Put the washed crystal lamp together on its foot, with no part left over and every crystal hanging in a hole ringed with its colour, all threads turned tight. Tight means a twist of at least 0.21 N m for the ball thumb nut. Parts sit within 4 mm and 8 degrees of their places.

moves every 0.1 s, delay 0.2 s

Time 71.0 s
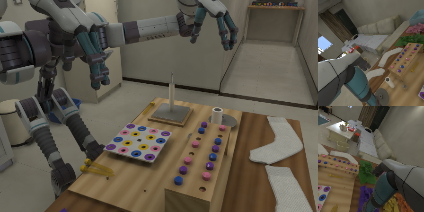C527 R457544385500600500573500431119t521486652i530630654m506630655e341540367 L546548471500600500427500569119t522514652i530370654m506370654e540550590

hold
R500497500e504504499 L500497500e500502497
R499491501e510508498 L499491500e502506491
R500483501e515508497 L499483500e503505486
R500477501e517503498 L500477501e502500484
R500471500e517497500 L500471501500500499500e501493483
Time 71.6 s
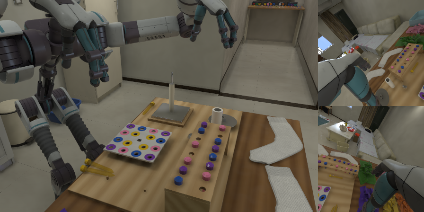C527 R457540385500600500573500431119t521486652i530630654m506630655e344542366 L545545471500600499427500569119t522514652i530370654m506370654e541552587

R499470501499500500500e517493501 L500469501e501491483
R500471500e514491501 L499471500e500488485
R500476500e511489502 L500476499e499487490
R501476499e510488502 L500476499e499486490
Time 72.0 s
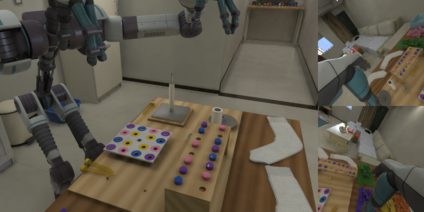C527 R457528385501600499573499431119t521486652i530630654m506630655e351540366 L545532471500600499427501569119t522514652i530370654m506370654e541548581

R501477500e509488502 L501476500e499486491
R500477500e510489502 L500477500e499487490
R500481500e509491502 L501481500e499489491
R501483500e510494502 L500483499e499492490
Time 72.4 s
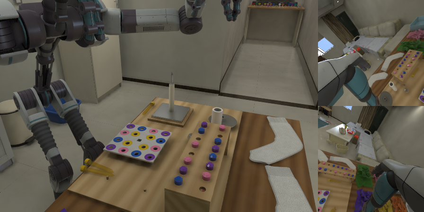C527 R457519385500600499573499431119t521486652i530630654m506630655e355535367 L546523471500600499427501569119t522514652i530370654m506370654e541543577

R501489499501500501500e510498503 L500488499e498495491
R501494499e509503503 L501495499e498500492
R501499499e506505502 Le499503494
L500502500501500501500
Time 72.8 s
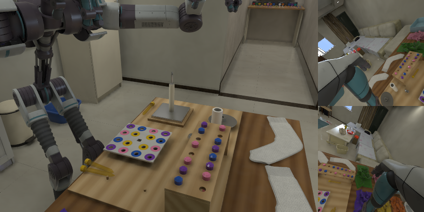C527 R457513385500600500573500431119t521486652i530630654m506630655e358533368 L546517471500600499427501569119t522514652i530370654m506370654e540541574

L500500500
hold
hold
B499499502
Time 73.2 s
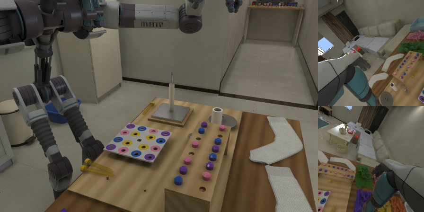C527 R457514385500600500573500431119t521486652i530630654m506630655e359535368 L546518471499600500427499569119t522514652i530370654m506370654e540542573

R500500500 B492495513
B481487530
B470479549
B462472562
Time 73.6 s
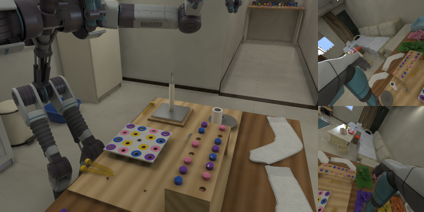C527 R460515388499600500575501434119t521486652i530630654m506630655e362535368 L546519477499600500425499566119t522514652i530370654m506370654e535542579

B459469568
B459470567
B465474558
B473481544
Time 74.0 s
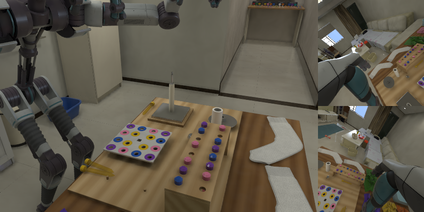C527 R464513407500600500584500446119t521486652i530630654m506630655e370534370 L535518508499600500416500554119t522514652i530370654m506370654e514542602

B485489526
hold
hold
hold
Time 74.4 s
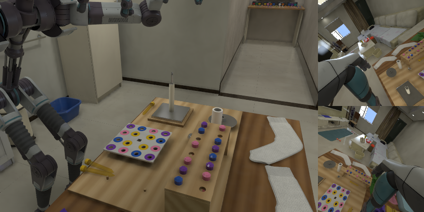C527 R466514419500600500590500456119t521486652i530630654m506630655e378534374 L525518528500600499410500544119t522514652i530370654m506370654e490542623

hold
hold
hold
hold
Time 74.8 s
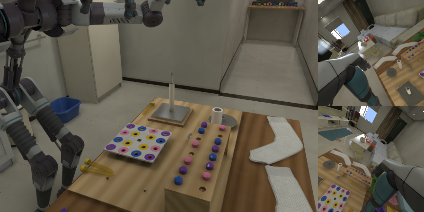C527 R467514418500600500590500456119t521486652i530630654m506630655e378535373 L527518527499600500410499544119t522514652i530370654m506370654e491542622

hold
hold
L503507494500502500500t500497501i500503501m500503500e499498503
L504514486500505500500t500494501i500507501m500507500e497495509
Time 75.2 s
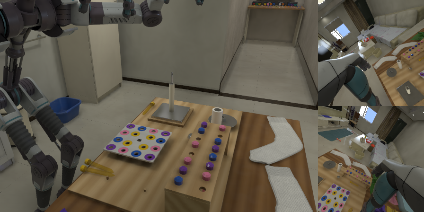C527 R467514419500600500590500456119t521486652i530630654m506630655e378535373 L526518527499600500410500544119t522514652i530370654m506370654e490542622

L509527474500510500500t500490501i500510501m500510500e497493508
L513536464499514500500t500489501i500510500m500511500e500503499
L517545458499517500500t500489500i500509500m500511500e503517489
L518548455499519500500t500489500i500510500m500511500e505525481
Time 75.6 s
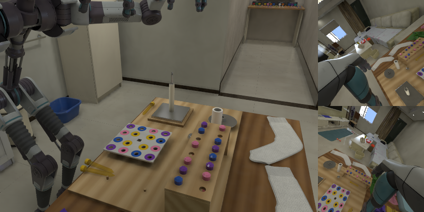C527 R466514419500600500590500456119t521486652i530630654m506630655e378534373 L529527518499600500416499555103t522504653i530381655m506380654e490540624

L518549453499520500500t500490500i500511500m500511500
L517548454499521500500t500490500i500511500m500511500e505533471
L516548454499522499500t500489500i500510500m500511500
L517548454499523499500t500490500i500504500m500505500
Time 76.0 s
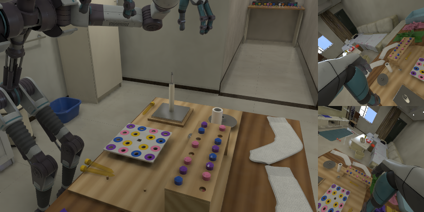C527 R467514419500600500590500456119t521486652i530630654m506630655e378534373 L536547500499600501434499575077t522491653i530394655m506394654e492551614

L517548454499522499500t500498500i500504500m500505500
L517549454499522500500t500498500i500504500m500503500
L517548454499522500500i500502500m500501500
L518548454499521500500t500488499i500508499m500504499
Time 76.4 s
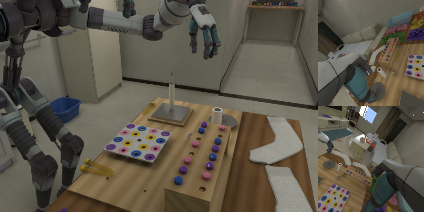C527 R467514419500600500590500456119t521486652i530630654m506630655e378534373 L542563484499600500456499590063t522484654i530400655m506400655e493559604

L517548454499520499500t500499500i500501500m500501500
L517548454499519499500t500495500i500504500m500503500
L516544457499517499500t500504500i500497500m500499500
L514538462499515499500
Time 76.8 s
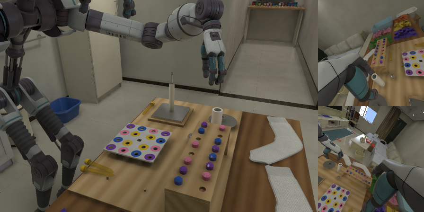C527 R467514419500600500590500456119t521486652i530630654m506630655e378534373 L549585463499600500487500599055t522479653i530405655m506403654e494567581

L510528473499510499500m500499500
L506518483500506499500
L503508492
hold
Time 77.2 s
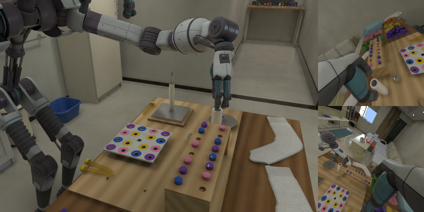C527 R467514418500600500590500456119t521486652i530630654m506630655e378534373 L553597452499600500503500600058t522481653i530403654m506403654e493568566

hold
hold
hold
L499505500e500501503
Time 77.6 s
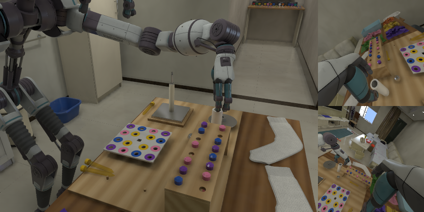C527 R467514419500600500590500456119t521486652i530630654m506630655e378534373 L554598451500600500504500600058t522481653i530403654m506403654e492568565

L497511499499501500500e500504503
L497519499
L498522499
L499521500
L499515500
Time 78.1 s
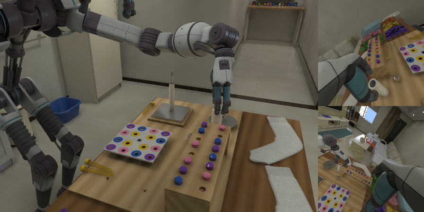C527 R467514419500600500590500456119t521486652i530630654m506630655e378535373 L553603451500600499504501600058t522481653i530403654m506403654e492571566

L500507500
hold
hold
hold
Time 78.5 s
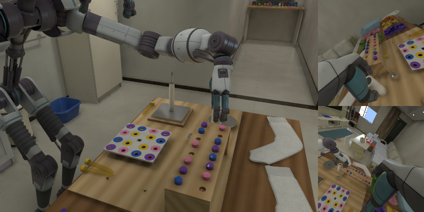C527 R467514419500600500590500456119t521486652i530630654m506630655e378534373 L553608451500600499504501600058t522481653i530403654m506403654e491573566

Lt500496500i500503500m500503500
Lt500495500i500505500m500505500
Lt500495500
Lt500496500i500505500m500505500
Lt500496500i500505500m500504500
Lm500504500
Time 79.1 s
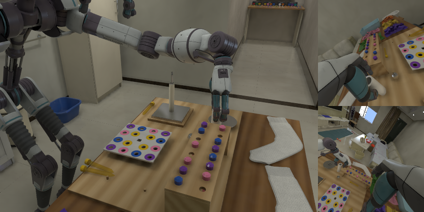C527 R467514419500600500590500456119t521486652i530630654m506630655e378534373 L553608451500600499504501600049t522477653i530407654m506407654e491573566

Lt499496500i500504500m500504500
Lt499496500i500504500m500504500
Lt500496500i500504500m500504500
Lt500496500i500504500m500504500
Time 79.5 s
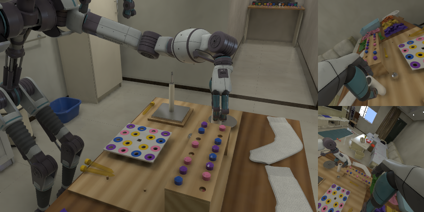C527 R467514419500600500590500456119t521486652i530630654m506630655e378535373 L553608451500600499504501600040t521473653i530413654m506412654e491573566

Lt500496500i500504500m500504500
Lt500496500i500504500m500504500
Lt500499500i501500500m499500500
Lt501493498i500504499m500501499
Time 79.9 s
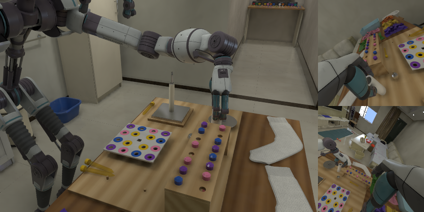C527 R467514419500600500590500456119t521486652i530630654m506630655e378534373 L553608451500600499504501600032t521469653i530417655m506417654e491573566

Lt501486497i500508498m500503499
Lt501482495i499511497m500506498
L500495500t501484496m500506498
L500485500t501483496i500512497m500507498
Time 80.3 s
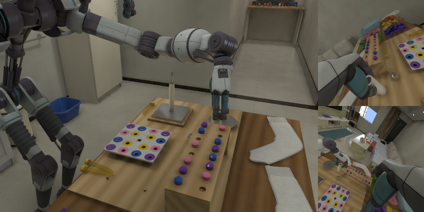C527 R467514419500600500590500456119t521486652i530630654m506630655e378535373 L553608451500600499504501600030t522467653i530418654m506417654e491573566

L498472501500499500500t501484496i500512497
L496462504500497500500
L489455514500492500500m501506498e506487524
L480450526500487500500e506489541
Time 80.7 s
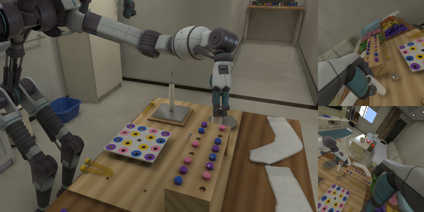C527 R467514418500600500590500456119t521486652i530630654m506630655e378534373 L552601451500600499503501600029t522467653i530418654m505418654e492570567

L472449536500482500500e504491552
L467449540500480501500e501491553
L465452542500479501500
L464455543500478501500
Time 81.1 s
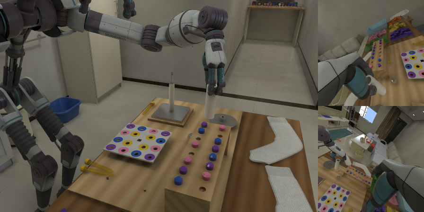C527 R467514419500600500590500456119t521486652i530630654m506630655e378534373 L544581461500600499484501599029t522467653i530418654m506418654e494566585

L463457544501478501500
L462458545501479501500
L462461546500480501500
L462465546500481501500e494482538
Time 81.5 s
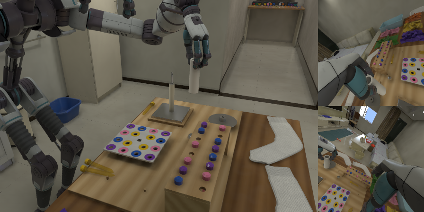C527 R467514418500600500590500456119t521486652i530630654m506630655e378534373 L530563479501600499455501589029t522467653i530418654m506418654e493561604

L467478540501485502500e494486533
L476496529501489502500
L487518517501494502500
L495532506
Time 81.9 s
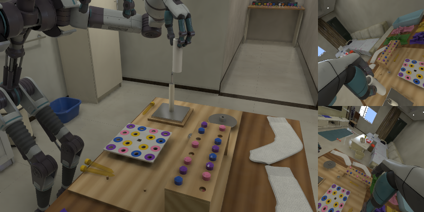C527 R467514419500600500590500456119t521486652i530630654m506630655e378535373 L516552496500600498435502576029t522467653i530418654m506418654e490557617

L500536501
L501530500
L500518500
hold
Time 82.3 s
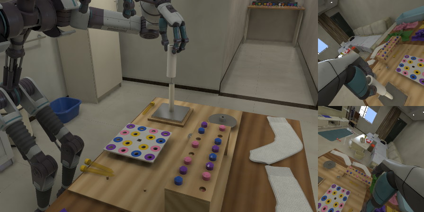C527 R467514419500600500590500456119t521486652i530630654m506630655e378535373 L514564499499600499433500574029t522467653i530418654m506418654e487562622

L500501500
hold
hold
L500502501500500499500
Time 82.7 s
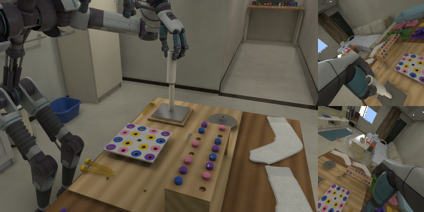C527 R467514419500600500590500456119t521486652i530630654m506630655e378535373 L514567499499600499433500574029t522467653i530418654m506418654e487563623

L500504502499500497500
L500508501
L500512501
L500521500
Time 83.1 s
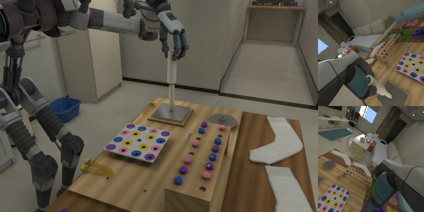C527 R467514418500600500590500456119t521486652i530630654m506630655e378535373 L514568499502600498433502574029t522467653i530418654m506418654e486564624

L500529500e493509508
L500535500
L500536500
L500537500
